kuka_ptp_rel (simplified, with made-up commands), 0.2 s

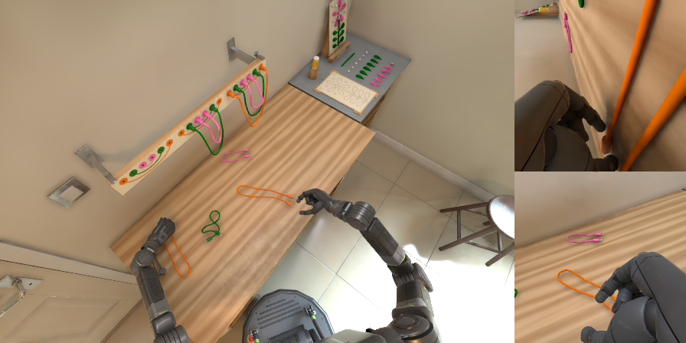R joints 18 38 -9 122 51 -68 58, 466 -174 205, 13 70 -71, 98 -18 1, 18, tips 15 24 125, 15 70 126, 6 44 74, -10 40 66, -21 39 59. L joints 33 27 -5 54 76 -46 -122, 646 381 13, 73 21 -65, -32 95 -5, 16, tips 14 -25 125, 15 -69 126, 6 -43 74, -10 -40 66, -21 -39 59. Torso joints 333. Base. Camera 197 72 1100, 46 -14 -88, -33 -94 -2

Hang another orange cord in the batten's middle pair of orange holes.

R: GRIP(18.3)
L: PTP_REL {A1 0.08, A2 -0.18, A3 0.08, A4 -0.58, A5 0.24, A6 0.12, A7 -0.65}
L: GRIP(7.4)
L: SET_thumb({thumb_x 0.0, thumb_y -4.0, thumb_z 0.1})
L: SET_index({index_x 0.0, index_y 2.8, index_z 0.0})
